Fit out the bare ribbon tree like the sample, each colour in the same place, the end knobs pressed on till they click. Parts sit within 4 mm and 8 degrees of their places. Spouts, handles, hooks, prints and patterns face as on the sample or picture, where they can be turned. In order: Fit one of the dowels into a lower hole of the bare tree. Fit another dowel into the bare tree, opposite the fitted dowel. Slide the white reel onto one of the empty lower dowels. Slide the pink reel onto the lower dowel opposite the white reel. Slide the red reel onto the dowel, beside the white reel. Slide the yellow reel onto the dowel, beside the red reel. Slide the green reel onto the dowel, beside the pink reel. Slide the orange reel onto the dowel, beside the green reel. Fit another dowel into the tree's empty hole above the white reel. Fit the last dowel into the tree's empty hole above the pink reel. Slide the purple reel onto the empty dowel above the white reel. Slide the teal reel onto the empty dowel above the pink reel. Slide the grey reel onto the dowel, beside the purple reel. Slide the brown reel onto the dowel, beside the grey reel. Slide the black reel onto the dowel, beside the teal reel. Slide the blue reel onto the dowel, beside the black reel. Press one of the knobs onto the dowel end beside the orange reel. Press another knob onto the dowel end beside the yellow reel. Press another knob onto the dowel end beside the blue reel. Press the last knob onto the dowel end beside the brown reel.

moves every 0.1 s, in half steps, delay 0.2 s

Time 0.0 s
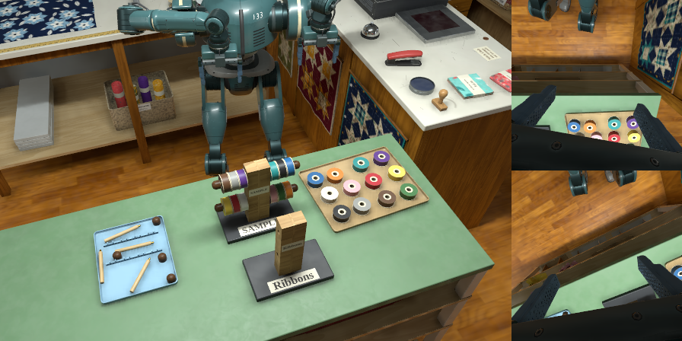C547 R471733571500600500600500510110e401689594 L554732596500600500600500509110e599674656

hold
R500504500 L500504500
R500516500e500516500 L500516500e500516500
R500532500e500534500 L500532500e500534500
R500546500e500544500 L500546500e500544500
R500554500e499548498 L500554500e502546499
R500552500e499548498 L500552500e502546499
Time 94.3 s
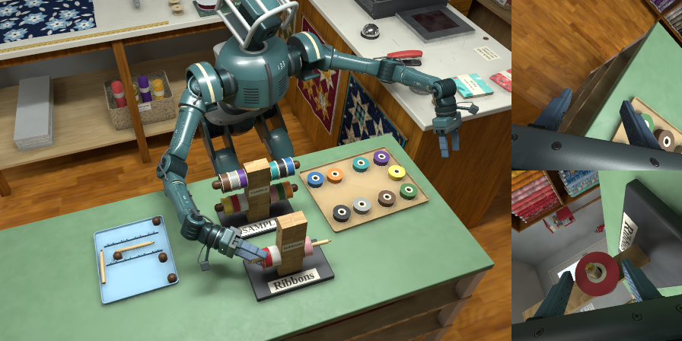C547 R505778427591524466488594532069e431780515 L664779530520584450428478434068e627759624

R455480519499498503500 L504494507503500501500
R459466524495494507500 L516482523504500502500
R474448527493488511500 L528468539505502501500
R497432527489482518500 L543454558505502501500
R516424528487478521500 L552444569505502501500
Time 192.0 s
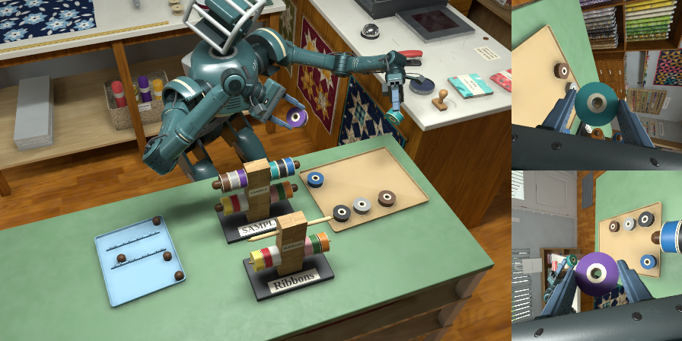C547 R529718506582558500448574458056e432735485 L616752546490535407468410470057e588772652

hold
B500500496
B500498487
B499496473
B498495458
B498493445
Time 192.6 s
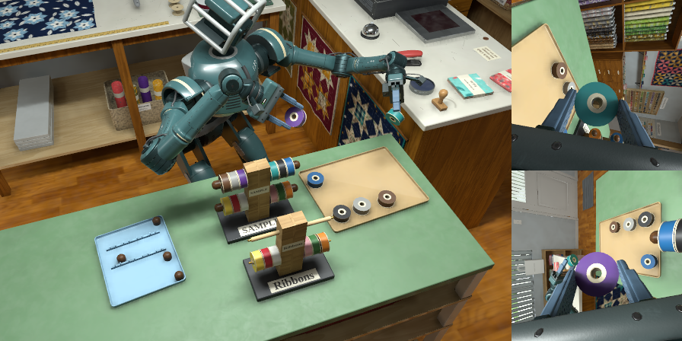C547 R528717505582557499447574459056e430735486 L615751544489534407469410471057e588772650

B498492437
B498491430
B497491427
B497491426
B497491430
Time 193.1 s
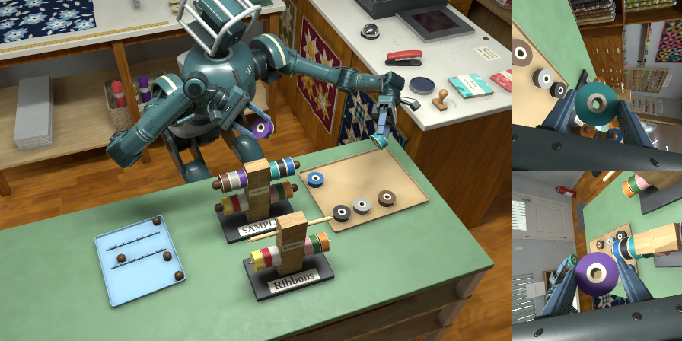C547 R497717491579557480439575473056e394735497 L591751509468534412462410479057e589772615

B498492435
B498493443
B498495455
B499496469
B500498483
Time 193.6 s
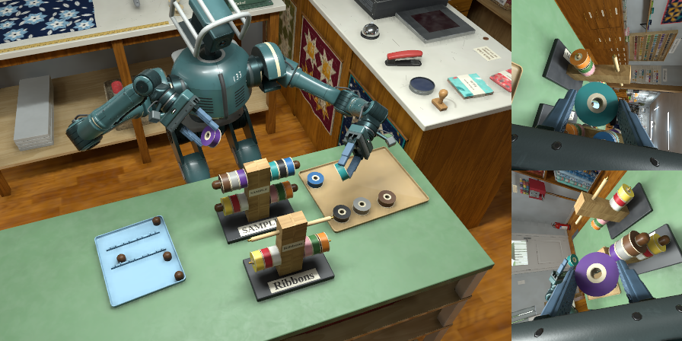C547 R465717486573557462435575487056e370735511 L561751482449534421459410487057e584772589

hold
hold
hold
hold
hold
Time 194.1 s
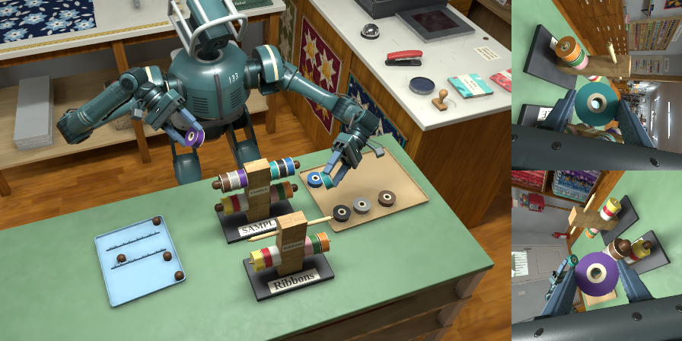C547 R457717485570557458434575491056e363735517 L553751476444534424458410490057e582772581

R504504491502502496500 L504494500500500504500
R509512476505502493500 L509488499500498512500
R518522455508504486500 L513482495501496522500
R527530438509506479500 L514484485504492530500
R532536428513506474500 L510488469502490536500
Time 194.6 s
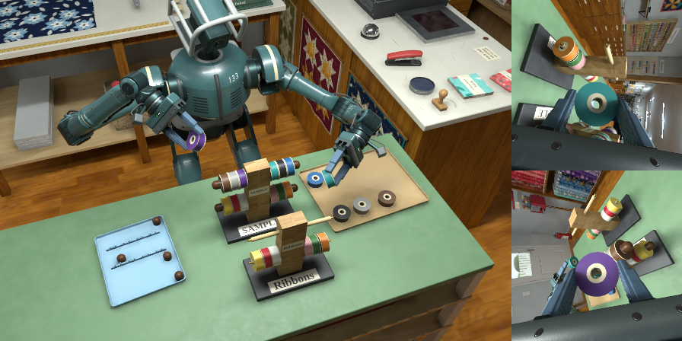C547 R459720480573555459438578495056e363738516 L554749475443530424466407489057e581772581

R532540424514506473500 L503498457502488536500
R534542423516506472500 L499506447504486535500
R533542425517506474500 L498510445504486530500
R534544427517506474500 L498512457501488522500
R534544427517504474500 L499510470502492515500
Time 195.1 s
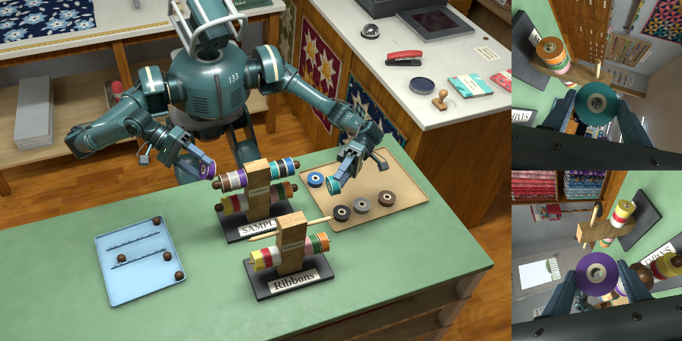C547 R468730460582542461459591509056e368748512 L555749464445514418498401484057e577776575

R535546429517502474500 L501506486
R536546431517502474500
R535546436518502476500 L500500500500500500500
R530542443517502478500
R522532457513502483500
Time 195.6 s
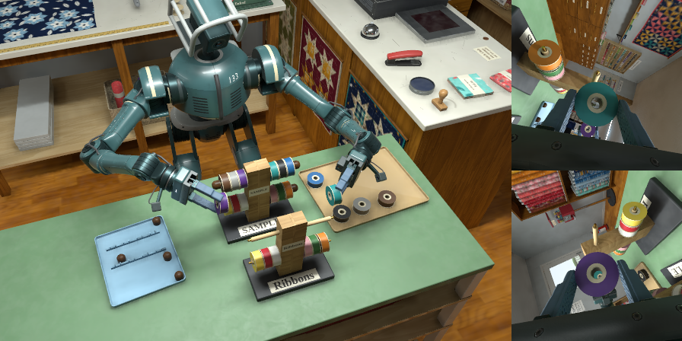C547 R477742443589529465479595524056e376758508 L555750460447511416505402483057e575777573

R515518475508502491500
R507508489
hold
hold
hold
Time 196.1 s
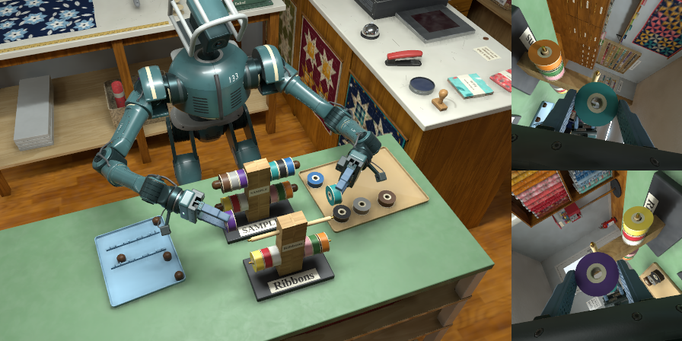C547 R481748435591522466489594533056e385764506 L555750460447511416505402483057e575777573

R500500500
hold
R502500496 L500500496
R506504487 L504502486
R513508474 L509506472
R519512457 L513510455501498497500
R523514447 L515512447
R524514449498500501500 L515510447
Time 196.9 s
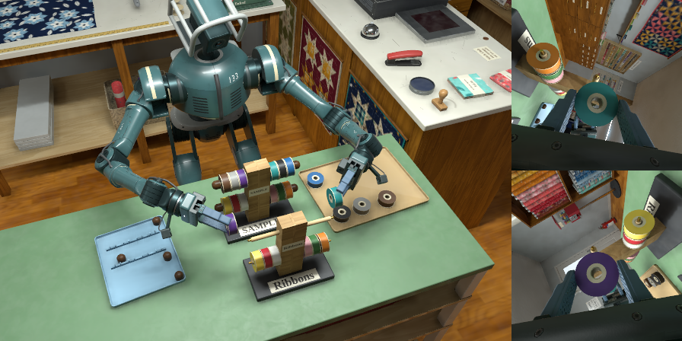C547 R483749431592522466489594533056e391763504 L556751456447512416505402483057e572775568

R523512464 L508508458500498500500
R520508479 L497504471
R520502491 L488502484
R521500500 L484502488
R522500506 L479500491
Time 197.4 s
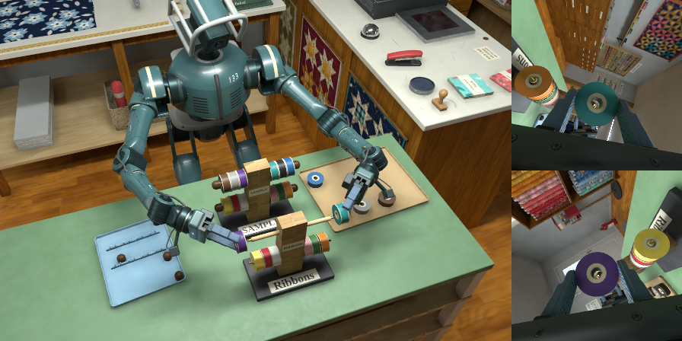C547 R488752422592522467489594532056e403761503 L558754445448512416504402483057e566770560

R518500508 L480500493
R517500509 L484500496
R512500505 L489500497
R508500502 L495500499
hold
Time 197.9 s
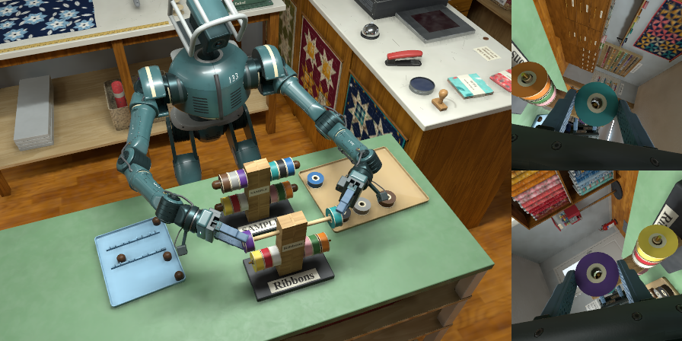C547 R493752423591523466489594532056e405761502 L553754443448512416504402483057e565770558

hold
L500500500
hold
R505500501 L495500499
R512500505 L486500496
R526500508 L474500492
R539500515 L459500489
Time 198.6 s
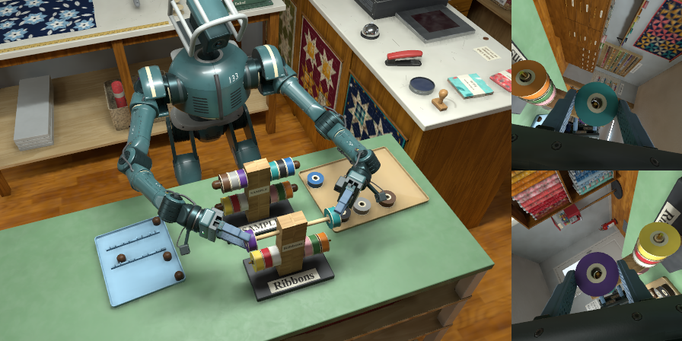C547 R495752423591523466489594532056e406760502 L552754442448512416504402483057e564770558

R551500519 L447500485
R556498521 L443500482
R551498519 L452500484
R540500516 L461500488
R527500510 L474500492
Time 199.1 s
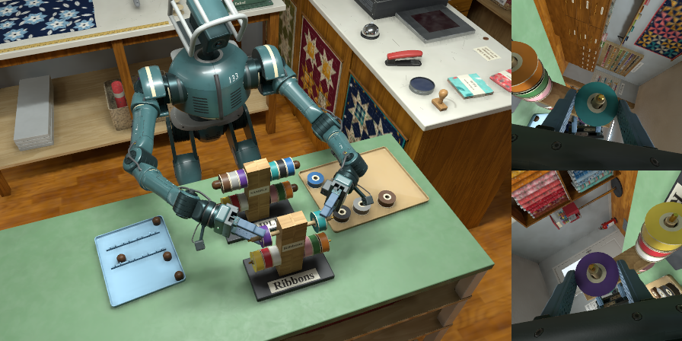C547 R507752427591523466488594532056e413760503 L540754439448512416504402483057e560771555

R516500504 L484498496
R509500504 L492498498
hold
hold
R506500503 L495500499
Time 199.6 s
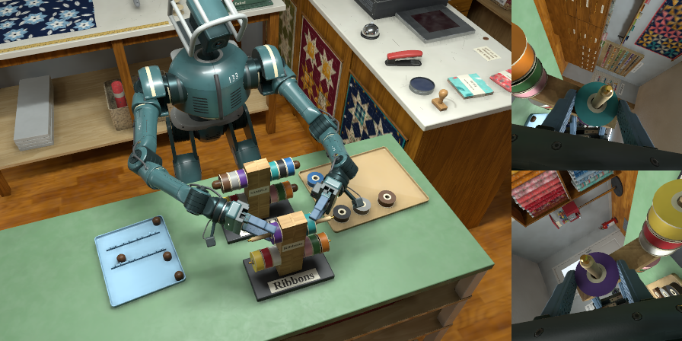C547 R511752429591523466489594532056e414759503 L536754437448512415504402483057e559771555

R504500502 L496500500
R501500502 L498500501
R500500500500500500513 L498500501501502497512
L501500502
L500498500500500500500
hold
R496500500 L501500502
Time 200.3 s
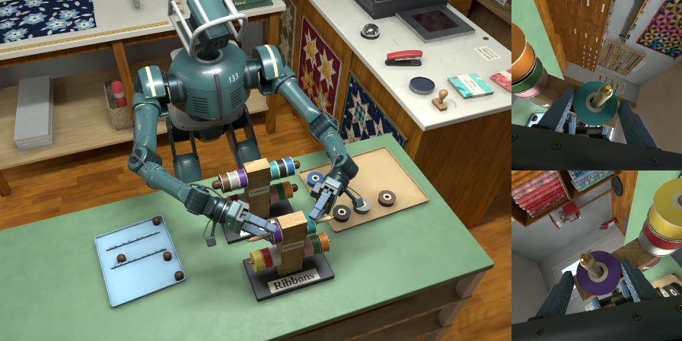C547 R511752429591523466489594532069e414759503 L535754437448513416503402483067e559771554

R490498503 L504500507
R483496507 L510498513
R466492513 L518496527
R450488517 L525492543501500497500
R450486517501498502500 L527486558500502493500e540514541
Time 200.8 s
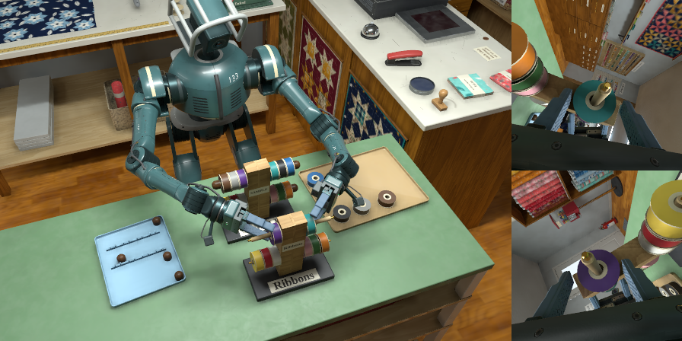C547 R509752430591523466489594532069e412760502 L536753439448513416504402483069e561772556

R456486516498496504500 L525482567501504486500
R456480516494494510500 L519478568503508477500
R451472519490492519500 L509476564503510470500
R447462536488492528500 L504480558504510467500
R444458551486492531500 L503488549504510467500
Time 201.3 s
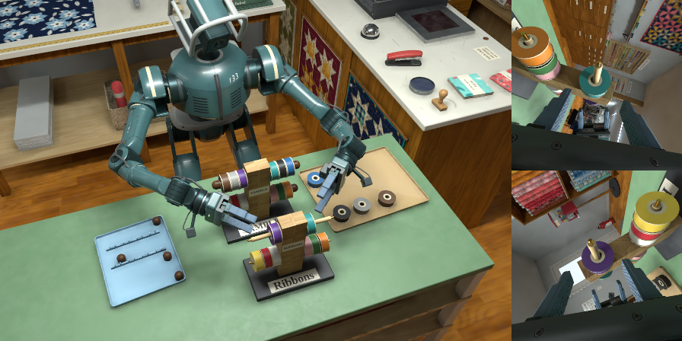C547 R495747434591527468483594529069e396758503 L543749455447521418490402482069e573771568

R446454562484496532500 L500494539503512466500
R450450566482500533500 L498500532505512465500
R456446560483504531500 L496508521506512466500
R460446551484506528500 L496512514504512467500
R468456537487504521500 L493518504504512467500
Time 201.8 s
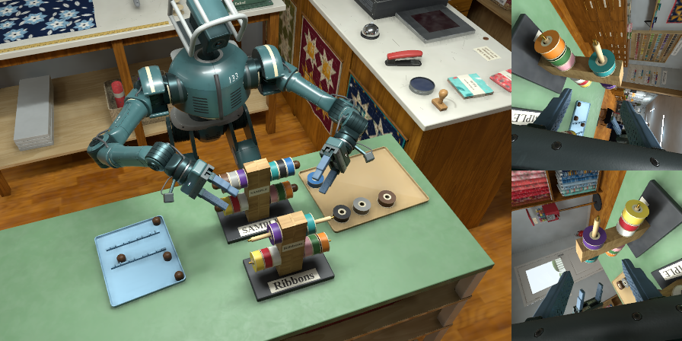C547 R481735449581547465455588515069e382744506 L543747467449540424459411480069e578764571

R478470522491502512500 L492522498504512467500
R488486507496502505500 L490524490505512469500
L489524488505512472500
L491518489504510479500
R503498501 L495510491502506487500
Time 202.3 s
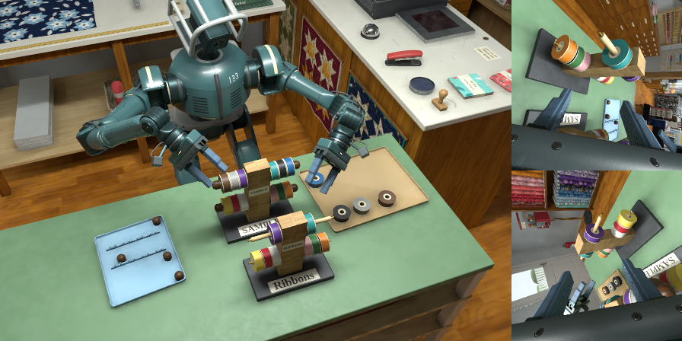C547 R475726456573554458444583509069e379738508 L542751467455556431435426483069e576760568

L497504495
L499500498499500498500
R500500500
L500500500
hold
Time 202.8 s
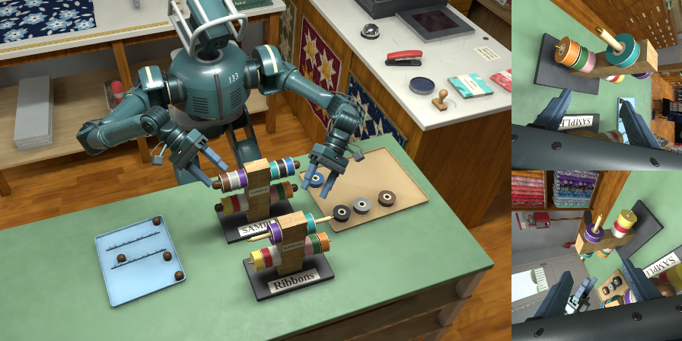C547 R475726456573554458444583509069e379738508 L540754465458562434426434485069e574758565

B500504502
B500512506
B501520510
B501526513
B501530514
B500532515
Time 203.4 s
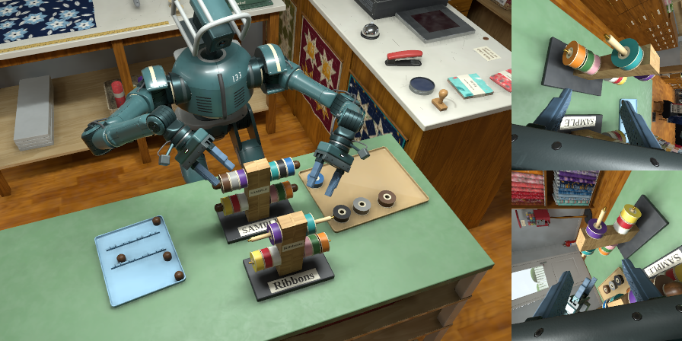C547 R481726458574554459444583508069e385738508 L546754468459562433426434484069e579758568

B501531515
B501529514
B501524512
B500517509
B500508504
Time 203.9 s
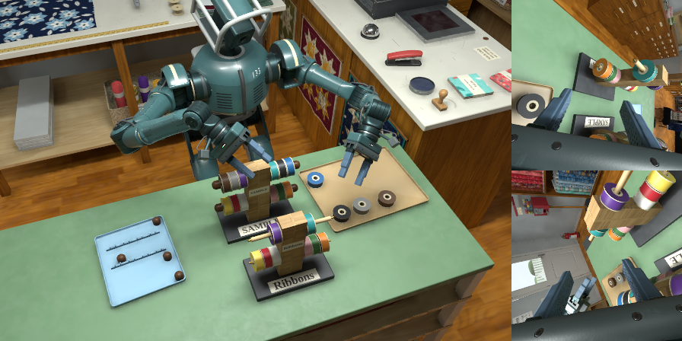C547 R507726464576554463444583505069e410738509 L572754478463562431427434480069e599758582

B500504502
B501507504
B502516508
B503524512
B503529515
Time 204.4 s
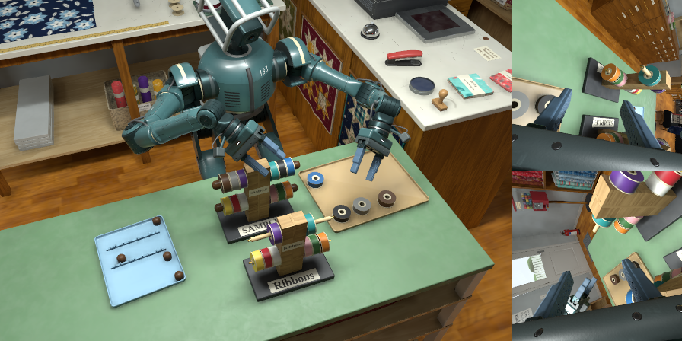C547 R513726466577554465444583504069e414738509 L578754481464562431428434479069e603758584

B504532516
B504532515
B503529514
B502524513
B502519510
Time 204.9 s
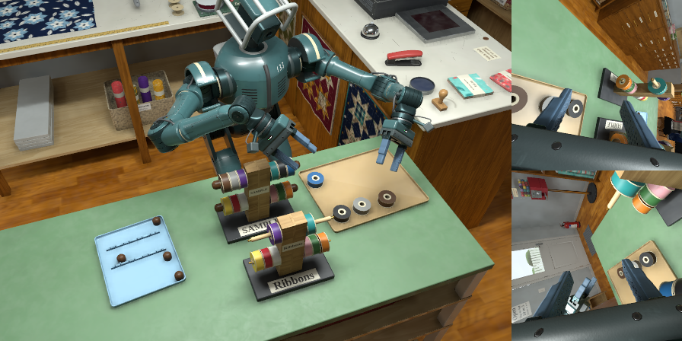C547 R536726473578554469444583501069e434738510 L600754491468562429429434475069e619758595

B502511505
hold
R496500498500500500500
hold
hold
